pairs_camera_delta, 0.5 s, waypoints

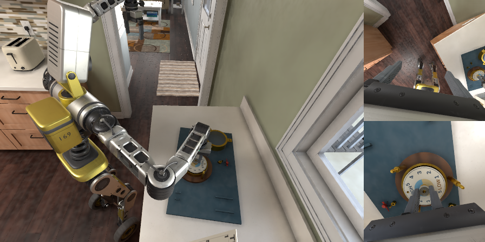R 69 191 924, -6 72 69, -98 -16 8, 24. L -259 -476 1026, -6 72 69, 74 49 -45, 110. Base. Camera 846, 6 -72 -69

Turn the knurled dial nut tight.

R: position x=+0 y=+0 z=+0 rotation rx=+1.9 ry=-23.7 rz=-22.6 grip=+12 | L: position x=+0 y=+0 z=+0 | base forward=+0 left=+0 turn_left=+0.0
